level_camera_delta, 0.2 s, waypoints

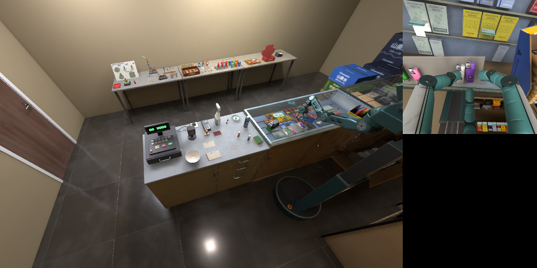R 1090 1173 1202, 14 93 -33, 98 -17 -9, 39, tips 0 -28 152, 24 14 153, -24 14 153. Base. Camera 1236, -3 75 66, 100 4 0

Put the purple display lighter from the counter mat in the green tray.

R500512502501501500501t500500500i500501500m500500500 B500500500
